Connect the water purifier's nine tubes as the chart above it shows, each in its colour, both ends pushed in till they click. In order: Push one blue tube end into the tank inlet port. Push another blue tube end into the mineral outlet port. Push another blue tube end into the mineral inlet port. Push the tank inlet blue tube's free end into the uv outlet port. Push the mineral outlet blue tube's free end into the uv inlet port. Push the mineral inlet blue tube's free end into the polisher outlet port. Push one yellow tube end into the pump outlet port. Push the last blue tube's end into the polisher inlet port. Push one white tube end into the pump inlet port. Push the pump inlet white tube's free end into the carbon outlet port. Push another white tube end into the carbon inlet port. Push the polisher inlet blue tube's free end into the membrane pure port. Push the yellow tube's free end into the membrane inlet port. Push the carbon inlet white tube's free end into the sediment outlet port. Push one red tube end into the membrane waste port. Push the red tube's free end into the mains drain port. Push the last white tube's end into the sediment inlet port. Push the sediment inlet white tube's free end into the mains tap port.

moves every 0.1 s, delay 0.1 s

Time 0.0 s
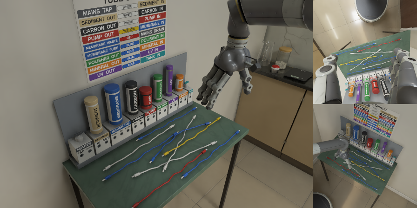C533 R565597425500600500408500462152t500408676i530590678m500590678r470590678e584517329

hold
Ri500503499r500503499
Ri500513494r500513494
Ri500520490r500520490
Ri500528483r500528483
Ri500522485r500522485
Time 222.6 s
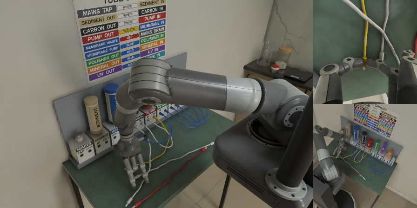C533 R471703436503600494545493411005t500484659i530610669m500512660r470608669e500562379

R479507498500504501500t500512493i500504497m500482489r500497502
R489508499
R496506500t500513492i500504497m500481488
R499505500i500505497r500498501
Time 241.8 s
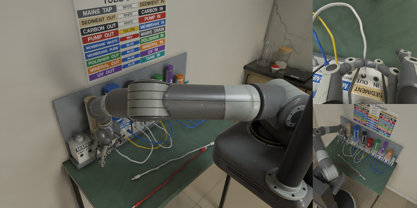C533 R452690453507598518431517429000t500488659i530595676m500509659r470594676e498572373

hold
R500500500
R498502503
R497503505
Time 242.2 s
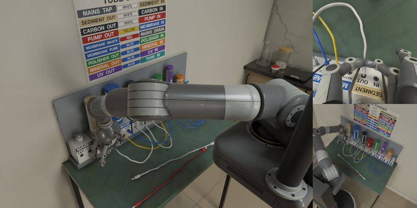C533 R452690454507598518431517429000t500488659i530595676m500509659r470594676e498571373

R497503505
R497502503
R498502502
R498501502
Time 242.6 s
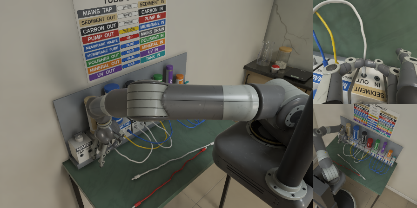C533 R450691455507598518431518430000t500488659i530595676m500509659r470594676e498573376

R497500503t500518488
R497499503
R497498502
R496497502t500518487m500475483
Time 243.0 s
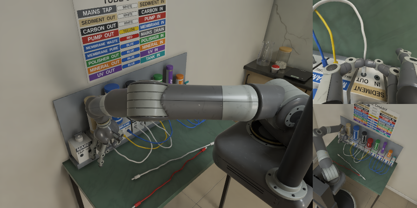C533 R449691456507598518431518429000t500488660i530595676m500509660r470594676e498574377

R496498503
hold
hold
hold
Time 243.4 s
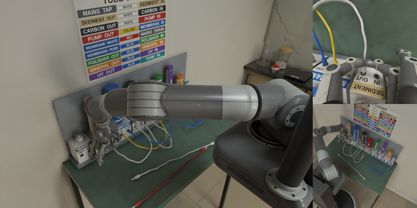C533 R449691456507598518431518429000t500488660i530595676m500509660r470594676e497574377

R497499503501498501500
R496498506502497502500
R495498507502496503500
R494498508502496503500
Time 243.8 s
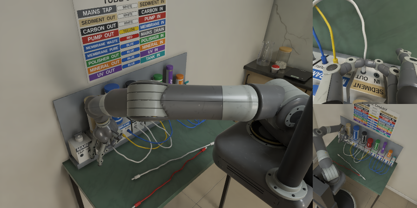C533 R448690458504598520434517427000t500488660i530595676m500509660r470594676e498574377

R493498509
R493498509
R494498507t500516488i500501500m500477485r500501500
Ri500501499r500502499
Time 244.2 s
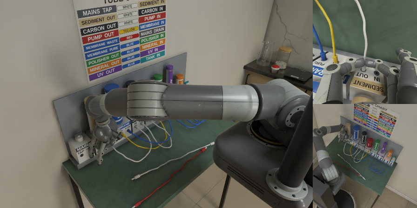C533 R447690459503598520435517426000t500489660i530595676m500509660r470595676e498574377

R497500503t500517488i500501499m500476484
R500501501t500517487m500475483
R501500500t500518487
R501501499i500499501r500499501
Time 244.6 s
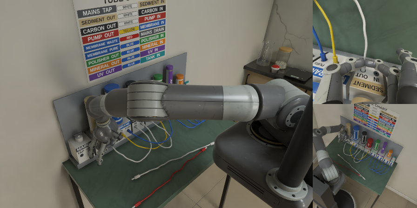C533 R447690458502598521435517426000t500489660i530596675m500509660r470596675e498573376

R501501499
hold
hold
Rt500516488i500499500m500477484r500498500
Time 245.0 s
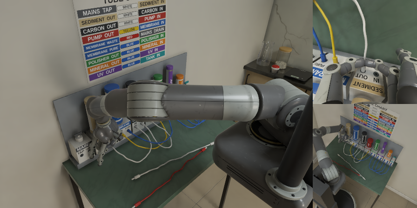C533 R447690458502598521435517426000t500489660i530595676m500509660r470595676e498573375

Rm500477485r500499500
Rt500511491i500508496m500484489r500507496
R501500500t500500496i500520489m500497496r500517491
Rt500493498i500520489m500507500r500526484
